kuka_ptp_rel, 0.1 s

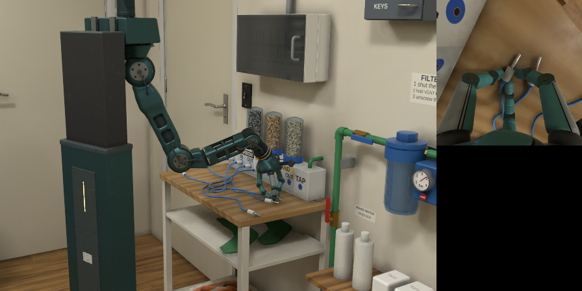R joints 43 17 94 14 -69 150, 444 -319 16, 4 -15 -99, -96 26 -8, 19, tips 0 -20 152, 17 10 152, -12 7 152. Torso joints 636. Base. Camera -1212 -1376 662, 76 61 -23, 62 -78 0

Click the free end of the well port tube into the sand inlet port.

PTP_REL {A1 -0.01, A2 0.03, A3 -0.28, A4 0.01, A5 0.21, A6 -0.04}
GRIP(17.6)
SET_thumb({thumb_x 0.0, thumb_y -2.0, thumb_z 0.0})
SET_index({index_x -1.0, index_y -1.1, index_z 0.0})
SET_middle({middle_x -1.3, middle_y 0.6, middle_z 0.5})
